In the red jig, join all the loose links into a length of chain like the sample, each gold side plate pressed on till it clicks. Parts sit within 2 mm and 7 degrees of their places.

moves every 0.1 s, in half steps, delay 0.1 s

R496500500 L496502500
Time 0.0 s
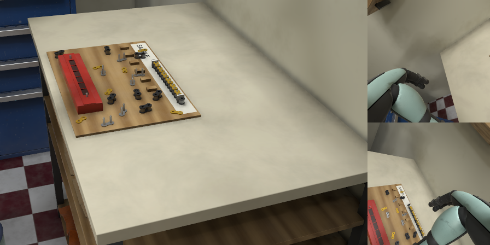C533 R440563511500600500573500568081t513490603i518589604m503590605e394562442 L397562610500600500427500432081t513510603i518411604m503410605e320520639

R504504492500504498500
R525520463500518496500e492526492
R556548421502542494500e486568486
R577582386504562492500e482606490 Le498498500
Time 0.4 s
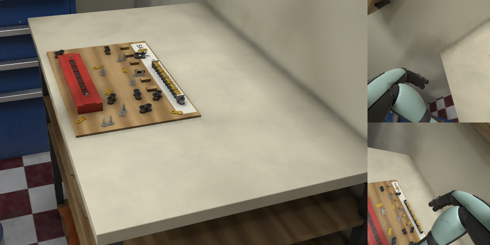C533 R444566505502600500580499560081t513490603i518589604m503590605e393564441 L397562610500600500427500432081t513510603i518411604m503410605e320520639

R581620376502572496500e482632504 L498500498
R570646396500570502500e489644526
R549644437498560504500e495632542
R527616473498542504500e499600546
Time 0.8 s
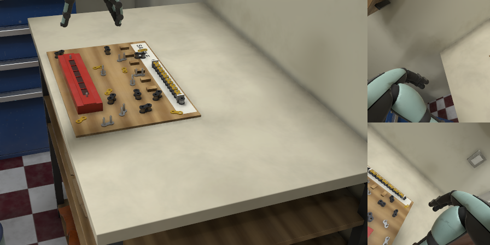C533 R461593481502600502599498514081t513490603i518589604m503590605e389592442 L397562609500600500427500432081t513510603i518411604m503410605e320519639

R510570496498524504500e501558532
R500528500
R498506500
hold
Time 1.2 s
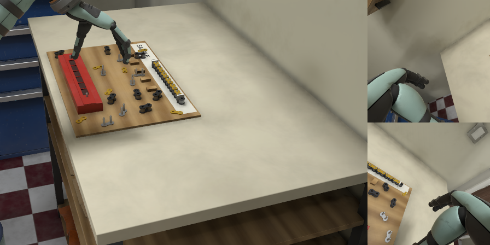C533 R463606480499600501600501498081t513490603i518589604m503590605e389606449 L397562610500600500427500432081t513510603i518411604m503410605e320519639

R498500500
hold
hold
R494500500
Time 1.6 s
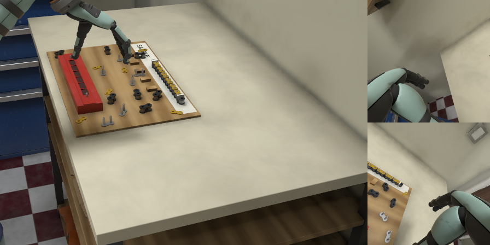C533 R464606480500600500600500498081t513490603i518589604m503590605e389606449 L397562610500600500427500432081t513510603i518411604m503410605e320519639

hold
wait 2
Rm500498500
Ri498500500m500484499
Ri497500500m500463488
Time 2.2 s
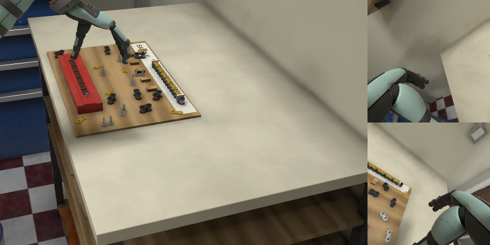C533 R463606480500600500600500498081t513490603i518589604m503589605e389606449 L397562610500600500427500432081t513510603i518411604m503410605e320519639

Ri496500500m501453468
Ri497500500m502463463
Ri498500500m502482471
Rm501495487
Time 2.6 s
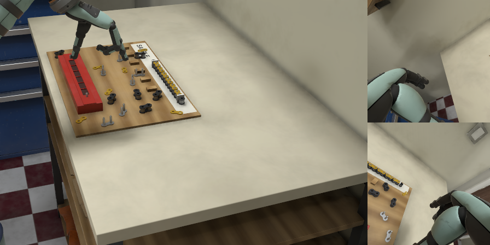C533 R463606480500600500600500498062t513490603i514589604m505539573e389606449 L397562610500600500427500432081t513510603i518411604m503410605e320519639

Rm500498494
Ri500499500m500500496
R496502498500504500500t500506501i500494501
R496508498500510498500t500509499i499490497
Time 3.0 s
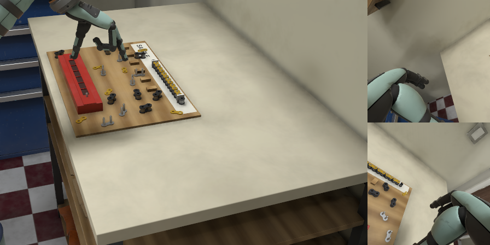C533 R463606480500600500600500498060t513489603i513588604m505536564e389606449 L397562610500600500427500432081t513510603i518411604m503410605e320519639

R498514500500518498500t500511495i500486490
R498520502500524500500t500513489i500487487
R498528500498532500500t500512488i500489490
R498536500500538500500t500512491i500490495
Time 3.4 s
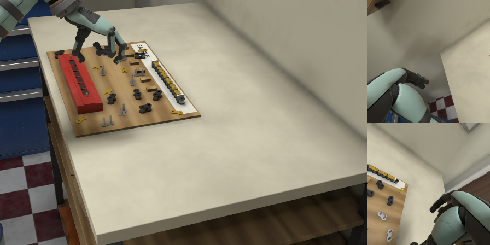C533 R463610480500600500598500483037t513504598i513571594m505537563e388606449 L397562610500600500427500432081t513510603i518411604m503410605e320519639

R496544500500544500500t501511495i501490498e502506506
R496550500500550500500t501510498i502490500
R498552500500550500500t501510499i501489500
R498554500500546500500t501509500i501495500
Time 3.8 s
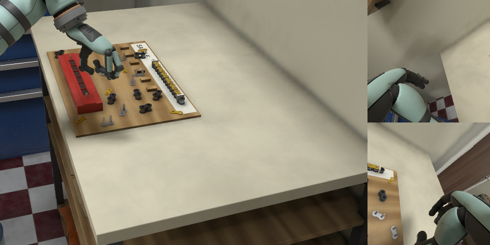C533 R463620479500600500586500449019t514517591i514559592m505537563e388607450 L397562610500600500427500432081t513510603i518411604m503410605e320519639

R498554500500538500500i500495500
R498552500500532498500t500505500i500498500
R496548500500522498500t499497499i501494498m500500499
R496546500500510500500t500497500i500499500m500499500
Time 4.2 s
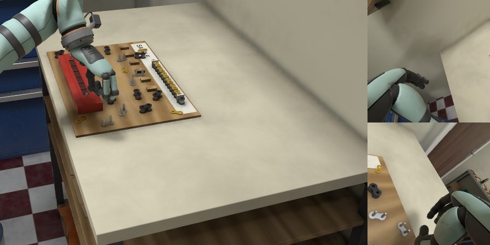C533 R463632479500600500569500428007t514525591i515553592m505537563e390610452 L397562610500600500427500432081t513510603i518411604m503410605e320519639

R498538500t500501500m500499500
R498530500500502500500t501506498i501496498m500500499
R498522500t500502500i500501500m500501500
R498514500t500501500
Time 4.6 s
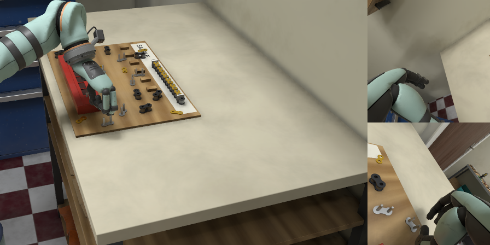C533 R463639479500600500566500425005t515526590i515550591m505536562e388613454 L397562610500600500427500432081t513510603i518411604m503410605e320519639

R496508500m500500501
hold
hold
hold
R498512500
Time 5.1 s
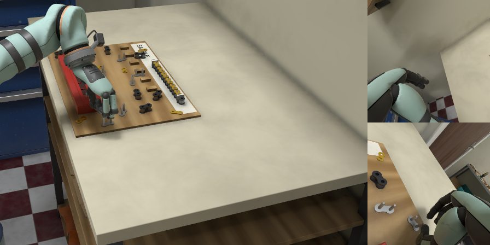C533 R463641479500600500566500425006t514526591i515552591m505537563e388613454 L397562610500600500427500432081t513510603i518411604m503410605e320519639

R498522500t500503500i500498500
R498522500t500506500i500495500
R498516498
R498510500i500495500
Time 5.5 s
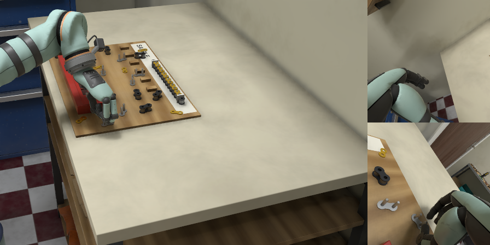C533 R463644479500600500567500425003t514528591i515551591m505536563e387614454 L397562610500600500427500432081t513510603i518411604m503410605e320519639

Rt500502500i500495500
Rt500502500
Rt500499499i500499499
Rt501501498i501498498m500500498
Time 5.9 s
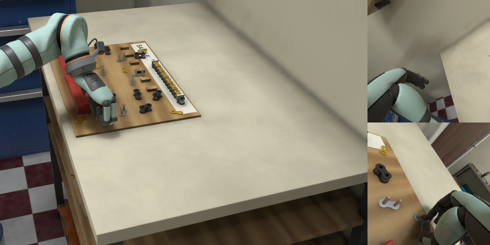C533 R463645479500600500566500425000t514532591i515546592m505536562e387614454 L397562610500600500427500432081t513510603i518411604m503410605e320519639

Rt501502498i501497498m500500497
R498498500t501504498
R496492502500498498500i500497499m500500497
R494484504500494498500t500503499m500500497
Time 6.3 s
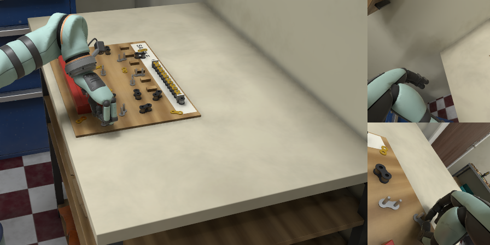C533 R463645479500600500567500425000t515531590i516545591m505536560e387614454 L397562610500600500427500432081t513510603i518411604m503410605e320519639

R488470514498478500500
R483458528498458500500m500500497
R475462543498438498500
R469472555496422496500
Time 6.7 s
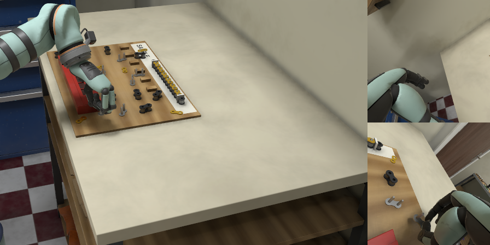C533 R461639483501600499578499438000t515532590i516545591m506537557e386611451 L397562610500600500427500432081t513510603i518411604m503410605e320519639

R465486559496412494500i501497498m500501498
R463496561498410494500
R467500555500416496500
R471502547502428496500
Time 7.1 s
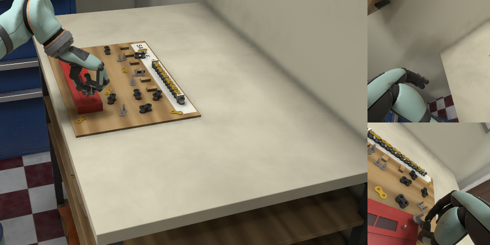C533 R454635495505600497600494497000t515532590i516545591m506537554e378607444 L397562610500600500427500432081t513510603i518411604m503410605e320519639

R479506534502448496500
R486510520502468498500
R492512508502486500500
R496512502502496500500t501502500i500498500
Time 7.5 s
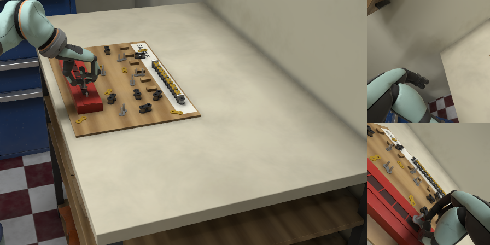C533 R450636503508600500593492537000t515532590i516545591m506538554e375605441 L397562610500600500427500432081t513510603i518411604m503410605e320519639

Rm500499502
R498502500
hold
Rm500500501
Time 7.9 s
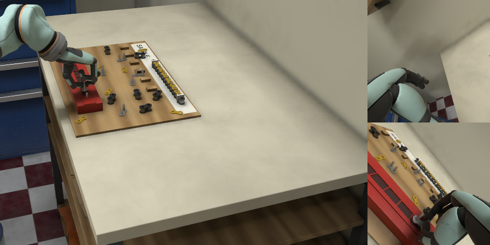C533 R450638504508600501592492538000t515532590i516545592m506537555e374606441 L397562610500600500427500432081t513510603i518411604m503410605e320519639

R498502500
R500504498502508498500
R500506498506516496500
R498506500504512496500
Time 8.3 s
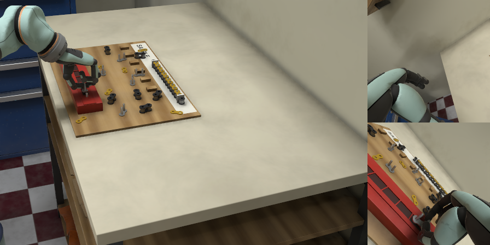C533 R450638503509600502594491534000t515532591i516545592m506537556e373606442 L397562610500600500427500432081t513510603i518411604m503410605e320519639

R498504500
hold
hold
R498504500500500502500
R498506500502498502500
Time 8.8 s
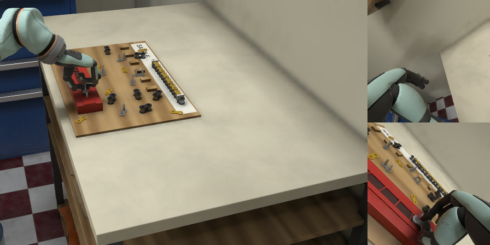C533 R451639503511599503595489531000t515532591i516545592m506537556e372609443 L397562610500600500427500432081t513510603i518411604m503410605e320519639

R498506500
hold
R496502502
hold
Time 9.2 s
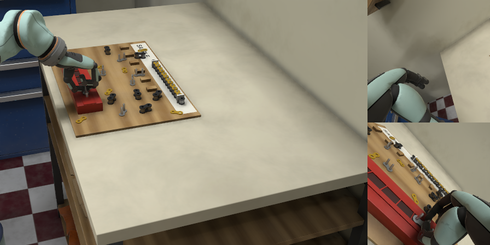C533 R451640503510599504594490532000t515532590i516545592m506537556e372609443 L397562610500600500427500432081t513510603i518411604m503410605e320519639

R498502500
hold
Rt500501499m500500501
R498502500t500501500i500499500m500500501
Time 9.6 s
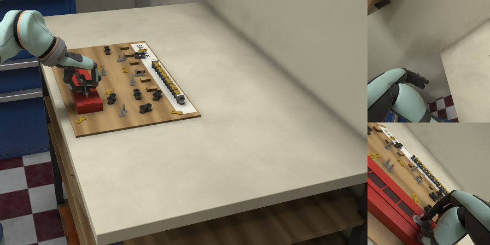C533 R451640504509599504594490532000t515532591i516545592m506537556e372609443 L397562610500600500427500432081t513510603i518411604m503410605e320519639

Rt500499500i500501500m500500499
Rt500499500i500502500m500500499
Rt500498500i500502500
Rt500497500i500503500
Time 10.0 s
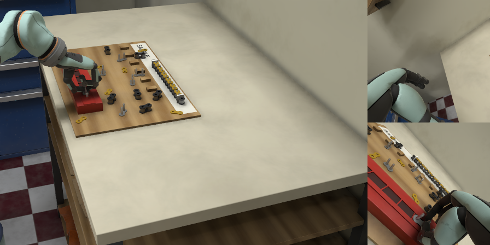C533 R451640504510599504594490532000t515531591i516546592m506537556e372609443 L397562610500600500427500432081t513510603i518411604m503410605e320519639

Rt500495500i499506500m500500501
R498498500t500497500m500500504
R498494500t500499500i499502500m500500505
R496490500t500499500i500501500
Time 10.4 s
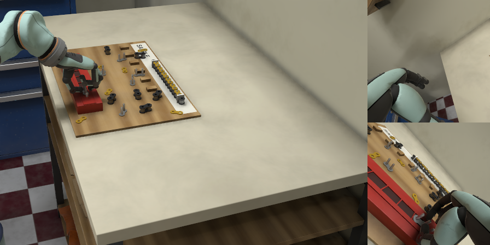C533 R451640504510599504594490532005t515527591i515552592m506537557e372609443 L397562610500600500427500432081t513510603i518411604m503410605e320519639

R498486500m500500503
R502480498500502500500
R510478492498508502500
R530486481498518504500
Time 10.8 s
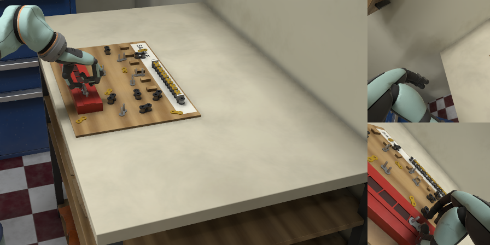C533 R451637503509599504595490531006t515526591i515552592m506536562e373607442 L397562610500600500427500432081t513510603i518411604m503410605e320519639

R549498471498528506500e538498513
R567510458498536508500
R575518454498540510500
R563524461498536508500
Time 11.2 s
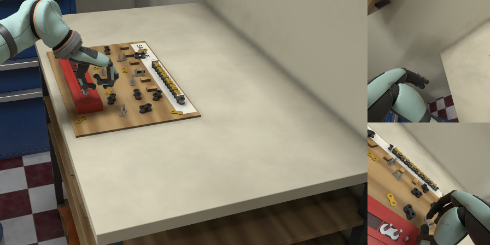C533 R461636497505600501599495512006t515526591i515553592m506537562e381606445 L397562610500600500427500432081t513510603i518411604m503410605e320519639

R543526473498526504500
R520520486500514502500
R504512494
hold
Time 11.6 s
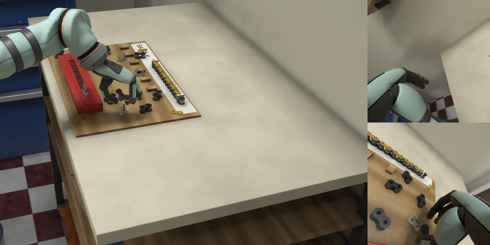C533 R472641491499600500600501492006t515526591i515553592m506537562e388606449 L397562610500600500427500432081t513510603i518411604m503410605e320519639

R498502500
hold
hold
R498510500500502498500
R498518500t500503500i500497500
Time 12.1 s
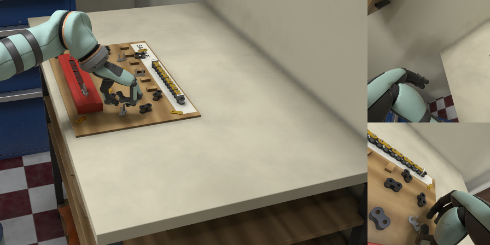C533 R472641491500600500600500492006t515526591i515553592m506537562e388607449 L397562610500600500427500432081t513510603i518411604m503410605e320519639

R498518500t500505500i500494500
R498514500
R498510500i501494500
Rt500503500i501494499
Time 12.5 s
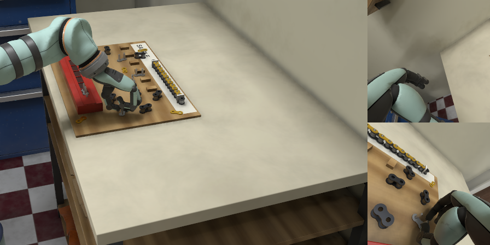C533 R472645491500600500600500491000t515530591i515548592m506537562e388608450 L397562610500600500427500432081t513510603i518411604m503410605e320519639

hold
Rt500500499i500498498
Rt500502497i500497497m500500498
Rm500500497
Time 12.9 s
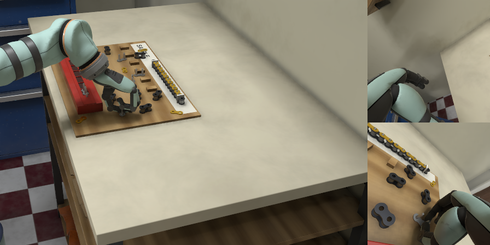C533 R472646491500600500600500491000t515531591i516545592m506537562e387609450 L397562610500600500427500432081t513510603i518411604m503410605e320519639

R496498500t501504498i501496498
R496492502m500500497
R492486506498498500500m500500497
R478474516498490498500t500504499
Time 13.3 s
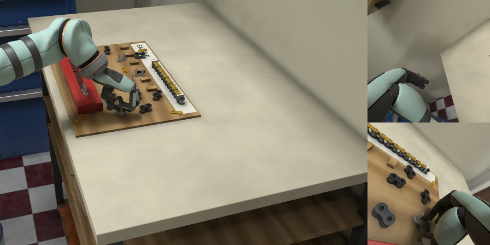C533 R472645491500600500600500491000t515531590i516544591m506537559e387608450 L397562610500600500427500432081t513510603i518411604m503410605e320519639

R461462531500482496500m500500497
R439456547500472494500
R423460562498464494500
R421472564498462494500
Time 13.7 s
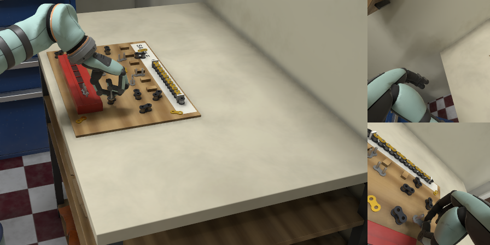C533 R464637497503600499600497504000t515531590i516544592m506537556e385606446 L397562610500600500427500432081t513510603i518411604m503410605e320519639

R429486558500466496500
R447500541502474498500
R467510525502484498500
R482518512
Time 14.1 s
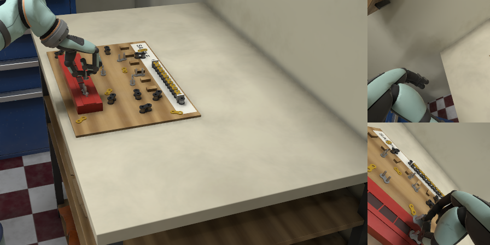C533 R450633509508600500596493529000t514531590i516544592m506537555e380605444 L397562610500600500427500432081t513510603i518411604m503410605e320519639

R492522504500498500500
R498518502500498500500
R500512500
hold
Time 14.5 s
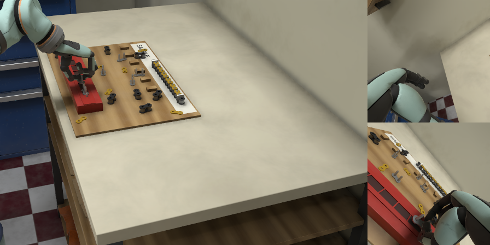C533 R448637511508600500594492532000t514531590i516544592m506537555e378607444 L397562610500600500427500432081t513510603i518411604m503410605e320519639

hold
hold
R496506500494512498500e504514512
R498508500490520496500
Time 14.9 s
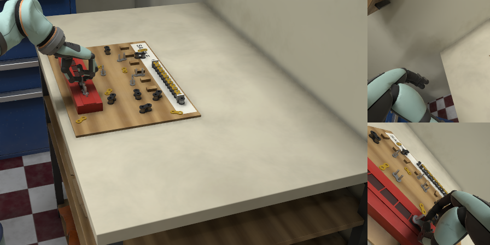C533 R448638511508600499595492531000t514531590i516544592m506537555e378608444 L397562610500600500427500432081t513510603i518411604m503410605e320519639

R498506500492514496500
hold
hold
hold
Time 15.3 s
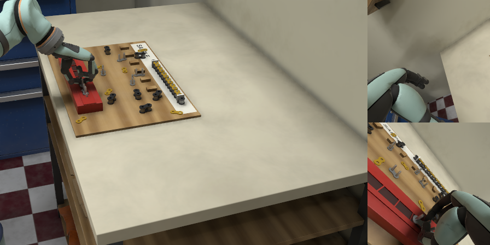C533 R448639511510599494597492523000t514531590i516544592m506537555e379611447 L397562610500600500427500432081t513510603i518411604m503410605e320519639

R498502500500502498500
R498504500
R498506500t502504499m500501499
R498506502
hold
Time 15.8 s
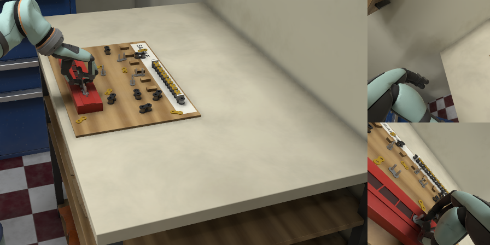C533 R448640511511599494597491522000t515531590i516544592m506537555e379611447 L397562610500600500427500432081t513510603i518411604m503410605e320519639

hold
R498502500t501503499i500497499
Rt500501500i500499500
Rt500499500i500501500
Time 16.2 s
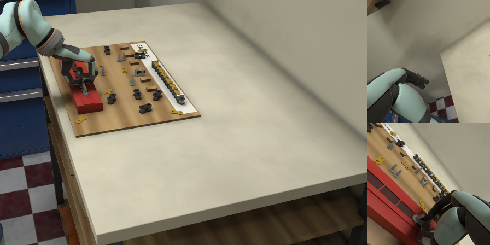C533 R448640511511599494597491522000t515531590i516545592m506538554e379611447 L397562610500600500427500432081t513510603i518411604m503410605e320519639

Rt500498500
Rt500498500i500502500
Rt500497500i500503500
R496498500t500495500i499507500m500500501
R496496500t500499500i500504500m500499504
R498492500t500498500i499504500m500499506
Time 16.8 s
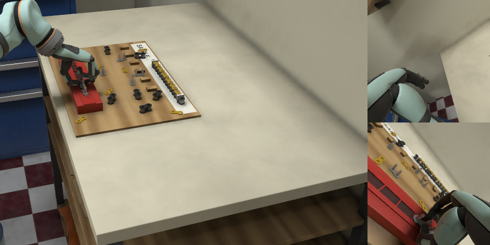C533 R448640511511599494597491522005t515527590i516550592m506538555e379611447 L397562610500600500427500432081t513510603i518411604m503410605e320519639

R498486500m500499506
R500478500
R502474502m500500503
R516480510502502502500
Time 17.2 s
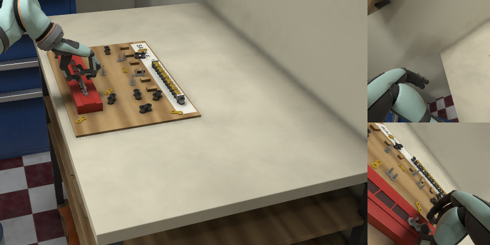C533 R448636511511599494597491522006t515526590i515552592m506536561e380610447 L397562610500600500427500432081t513510603i518411604m503410605e320519639

R534488521502504504500
R559498535504504506500
R577508544506504508500
R581516546506504508500
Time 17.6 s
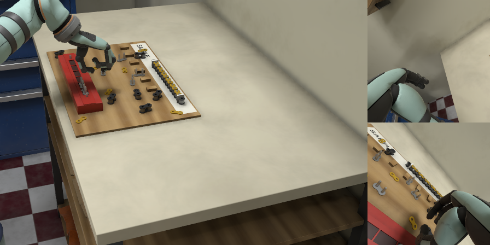C533 R458634517506600496598494519006t515526590i515552592m506536562e390609452 L397562610500600500427500432081t513510603i518411604m503410605e320519639

R577522544506504508500
R559524535504504506500
R539524523
R518518512
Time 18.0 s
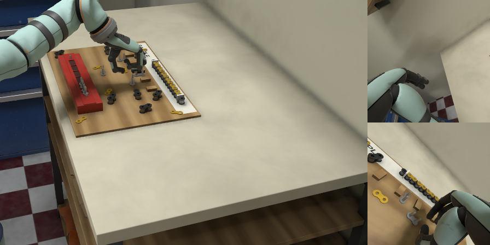C533 R474639525500600499599500516006t515526591i515552592m506536562e403610464 L398562610500600500427500432081t513510603i518411604m503410605e320519639

R504512504502500498500
hold
hold
R498502500500500500500
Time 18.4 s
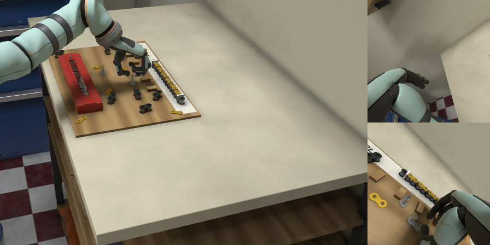C533 R475641526500600500599500516006t515526591i515552592m506536562e404611467 L397562610500600500427500432081t513510603i518411604m503410605e320519639

hold
hold
R496508498500502500500
R496518498500504500500t500503500i501497500
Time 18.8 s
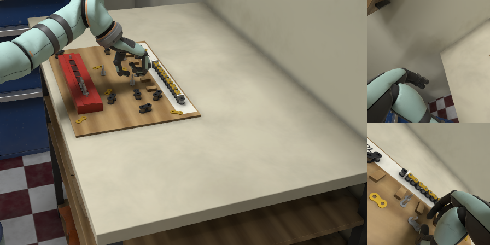C533 R475642526500600500599500516006t515526591i515552592m506536562e404611467 L397562610500600500427500432081t513510603i518411604m503410605e320519639

R498520498t500505500i501494500
R498514500
R498508500t500504500i500494500
Ri501495499
